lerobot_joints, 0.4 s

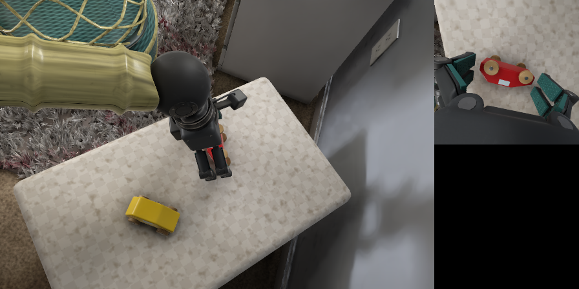R joints 78 22 78 95 74 54 5, 726 131 477, 12 34 -93, 95 -31 1, 112. Torso joints 380. Camera 919 -65 1054, -30 32 -90, 44 88 17
{"j1.pos": 77.8, "j2.pos": 22.3, "j3.pos": 78.0, "j4.pos": 95.3, "j5.pos": 74.3, "j6.pos": 53.6, "j7.pos": 4.8, "grip.pos": 100, "t1.pos": 380.3}

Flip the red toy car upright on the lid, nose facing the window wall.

{"j1.pos": 71.9, "j2.pos": 29.0, "j3.pos": 81.4, "j4.pos": 99.0, "j5.pos": 69.3, "j6.pos": 37.8, "j7.pos": 2.3, "grip.pos": 100, "t1.pos": 379.7}
